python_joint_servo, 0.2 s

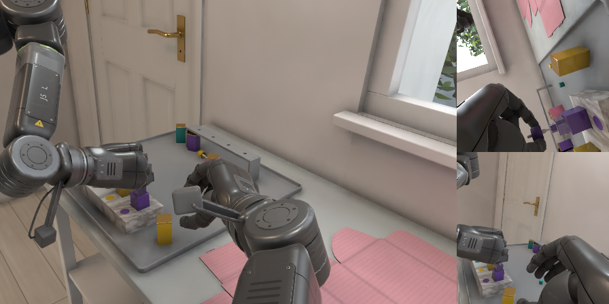R joints 57 78 -54 114 147 -38 -40, 431 -185 159, -8 71 -70, 66 57 50, 36, tips 15 21 124, 21 72 125, 4 72 125, -12 73 122, -28 75 109. L joints 115 -2 -118 123 36 -107 61, 455 9 114, 64 64 -43, -71 70 -1, 7, tips 15 -32 124, 16 -61 125, 6 -45 64, -10 -43 57, -22 -41 52. Torso joints 185. Base. Camera 149 -551 472, 62 65 -44, 74 -68 5
right.servo_j([0.996, 1.357, -0.938, 1.997, 2.569, -0.666, -0.701])
right.gripper.move(0.036)
right.move_thumb(0.015, 0.021, 0.124)
right.move_index(0.021, 0.072, 0.125)
right.move_middle(0.004, 0.072, 0.125)
right.move_ring(-0.012, 0.073, 0.122)
right.move_little(-0.028, 0.075, 0.109)
left.servo_j([1.999, -0.030, -2.060, 2.138, 0.624, -1.863, 1.063])
left.gripper.move(0.007)
left.move_thumb(0.015, -0.032, 0.124)
left.move_index(0.016, -0.061, 0.125)
left.move_middle(0.006, -0.045, 0.064)
left.move_ring(-0.010, -0.043, 0.057)
left.move_little(-0.022, -0.041, 0.052)
torso.move(0.185)
base.move(0.000, 0.000, 0.000)

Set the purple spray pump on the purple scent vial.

right.servo_j([0.999, 1.358, -0.937, 1.999, 2.569, -0.667, -0.697])
right.gripper.move(0.037)
right.move_thumb(0.015, 0.021, 0.125)
right.move_index(0.021, 0.072, 0.126)
right.move_little(-0.027, 0.075, 0.109)
left.servo_j([1.952, -0.028, -2.071, 2.128, 0.581, -1.881, 1.057])
left.gripper.move(0.000)
left.move_thumb(0.015, -0.038, 0.122)
left.move_index(0.017, -0.054, 0.123)
left.move_ring(-0.010, -0.042, 0.057)
left.move_little(-0.022, -0.041, 0.051)
torso.move(0.183)
